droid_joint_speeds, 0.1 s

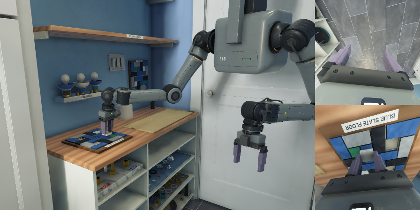R joints 25 13 9 70 26 -92 29, 551 -471 61, 5 -13 -99, 93 36 0, 36. L joints -29 16 -16 131 12 -95 9, 267 218 55, 9 5 -99, 2 100 5, 94. Torso joints 535. Base. Camera 1032 674 465, -57 -79 -21, -81 59 0

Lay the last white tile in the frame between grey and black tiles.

[0.58, -0.11, -0.16, -0.85, -0.07, 0.33, 0.20, 0.73, 0.00, 0.00, 0.00, 0.00, 0.00, 0.00, 0.00, 0.00, 0.000, 0.000, 0.000, 0.00]
